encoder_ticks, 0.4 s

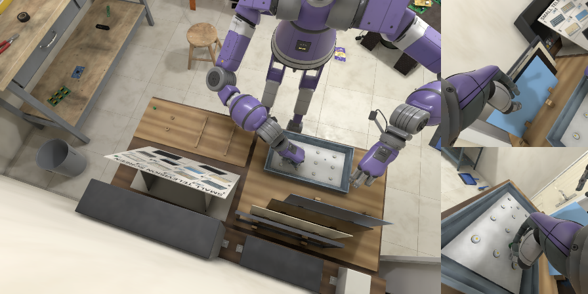R joints 64 19 -62 90 63 -59 -39, 454 79 872, 16 5 -99, -1 100 5, 0, tips 18 37 106, 19 53 107, 6 43 67, -10 40 59. L joints 59 71 -39 120 53 -49 21, 523 264 1062, 34 1 -94, -86 41 -31, 15, tips 15 -32 125, 23 -62 125, 6 -61 125, -10 -40 66. Torso joints 483. Camera 836 -28 1853, -34 -18 -92, -31 95 -7
2771,2261,1340,3076,2767,1372,1602,0,18,37,106,19,53,107,6,43,67,-10,40,59,2722,2860,1602,3408,2648,1493,2289,15,15,-32,125,23,-62,125,6,-61,125,-10,-40,66,483

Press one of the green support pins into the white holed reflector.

2768,2259,1338,3064,2767,1380,1591,0,21,57,93,23,35,94,6,44,63,-10,41,57,2723,2859,1602,3406,2649,1493,2287,14,15,-32,125,23,-62,125,6,-61,125,-10,-40,67,482
